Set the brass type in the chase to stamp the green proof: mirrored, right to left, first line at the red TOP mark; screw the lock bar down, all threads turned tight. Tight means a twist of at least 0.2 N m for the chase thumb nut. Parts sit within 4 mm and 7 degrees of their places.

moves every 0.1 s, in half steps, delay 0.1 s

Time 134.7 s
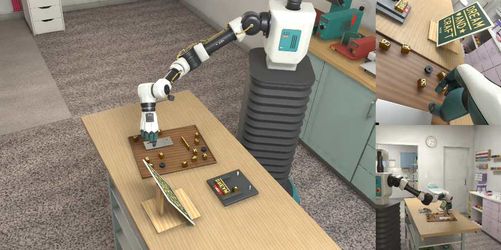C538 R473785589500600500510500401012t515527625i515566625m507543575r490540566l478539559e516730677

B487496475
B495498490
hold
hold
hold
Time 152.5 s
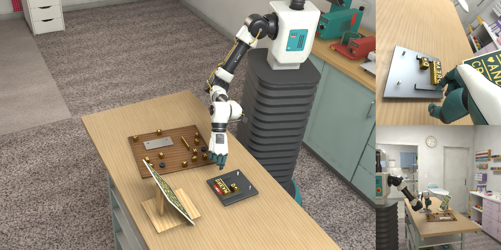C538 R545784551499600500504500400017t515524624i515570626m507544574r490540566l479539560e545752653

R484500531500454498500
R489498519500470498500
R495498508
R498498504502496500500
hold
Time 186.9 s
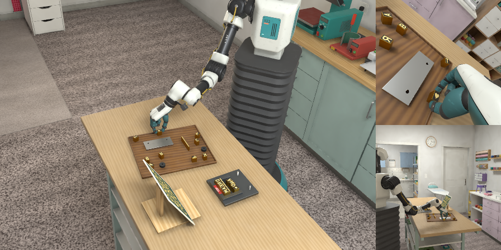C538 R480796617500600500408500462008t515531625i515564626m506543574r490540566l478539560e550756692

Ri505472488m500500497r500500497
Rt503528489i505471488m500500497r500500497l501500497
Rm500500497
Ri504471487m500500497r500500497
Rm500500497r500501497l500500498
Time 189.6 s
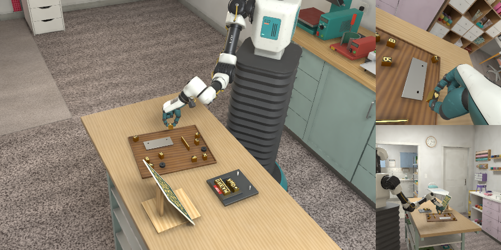C538 R494781612500600500400500500006t517532624i517563626m506545563r490543556l478542551e560750679

hold
hold
hold
hold
B503501508
B508504522
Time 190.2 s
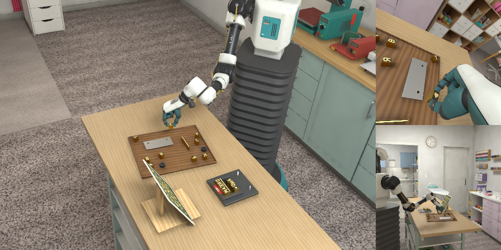C538 R494781611500600500400500500006t517532624i517563626m506545563r490543556l478542551e560750679

B514506538
B519509552
B523511562
B525512569
B526512572
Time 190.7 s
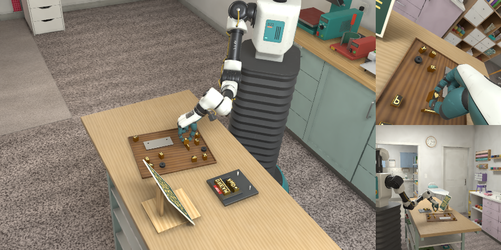C538 R514781581500600500402500483006t517532624i517563626m506545563r490543556l478542551e567750662

B526512571
B523511565
B520510556
B516508543
B510505528
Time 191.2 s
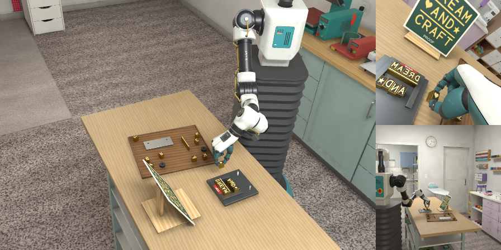C538 R549781547500600500408500460006t517532624i517563626m506545563r490543556l478542551e582750637

B504502512
hold
hold
hold
hold
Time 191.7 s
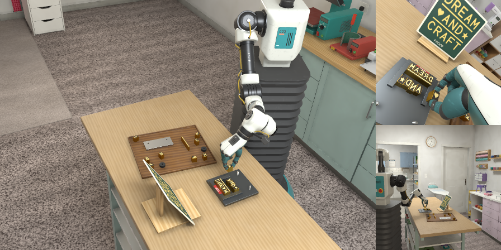C538 R554781543500600499410500457006t517532624i517563626m506545563r490543556l478542551e586751632

hold
hold
hold
hold
R500496504
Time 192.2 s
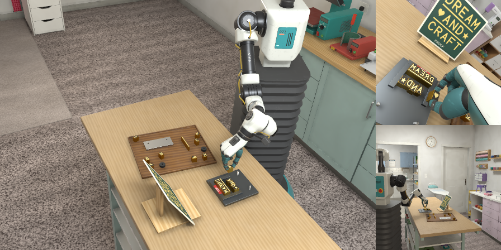C538 R555781543500600500410500457006t517532624i517563626m506545563r490543556l478542551e586750632

hold
R508500501
R520508498498500502500
R526518498498498502500
R522526500498498502500
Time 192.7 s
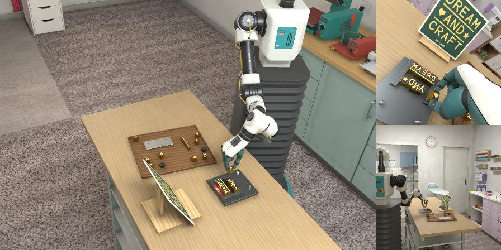C538 R557783542499600499410499457006t517532624i517563626m506545563r490543556l478542551e587750632

R512530501t505528488i503471487
R506534502
R502530502
R498520504
R496508504
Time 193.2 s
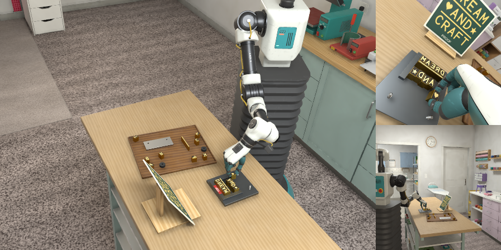C538 R559792542499600499410498456006t519532624i517563626m506545563r490543556l478542551e589752634

R496500502
R492496501t501527489
R486496497
R479496494
R477496492
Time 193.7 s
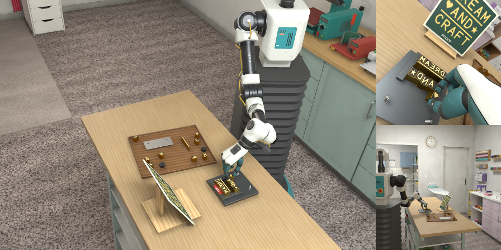C538 R556793542499600498410498456006t520532624i517563626m506545563r490543556l478542551e587752634

R481496491
R488496495
R492496499500500502500t499527489
hold
hold
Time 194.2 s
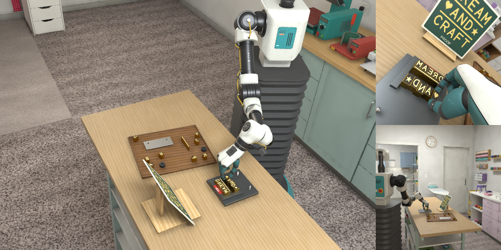C538 R552793540498600499410498456006t519532624i517563626m506545563r490543556l478542551e584750632

hold
Rt500521492i503478491
Rt500507498i501492498
Rt500499500i500501500
Rt501497500i499503500
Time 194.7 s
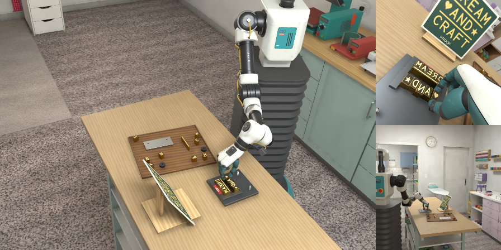C538 R552793540498600499410498456008t518531625i517563626m506545563r490543556l478542551e584750632

Rt500496500i499505500
Rt499495500i499505500m500499505r500498503l500498504
Rt497496500i498504500m500499506r500497504l500499503
Rt497498500m500500506r500498507l501498506
R502494502t498500500i498503499m500500503l501499502
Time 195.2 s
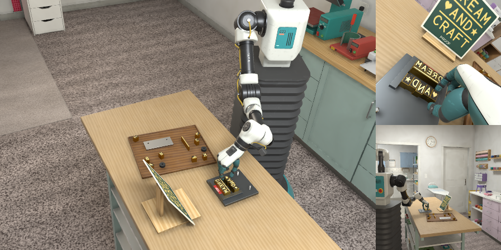C538 R552793540498600499410498456015t517526625i516568626m506544567r490541559l478541553e584750632

R500484502m500500502r500499503l501498503
R500470502t500495500i499508499m500500502r500500502l501499503
R496454506500494500500t499483500i499520500m500500502r500500502l500500504
R493444515500484500500t500471500i500528500m500500502r500500502l500500502
R482456529500464500500t500473500i501523501m500500504r500500502l500500501
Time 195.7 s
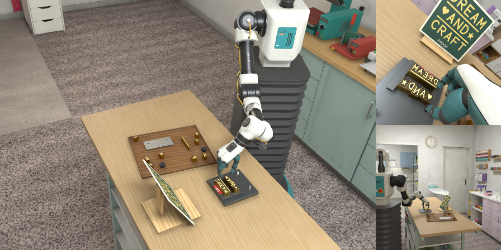C538 R551786540498600499411498454031t515516625i514582625m506544571r490540565l479539559e584750631

R471478542500446500500t500483499
R462494551500434500500m500500502
R460498553500428500500
R458502555502424500500
R460502555502424500500
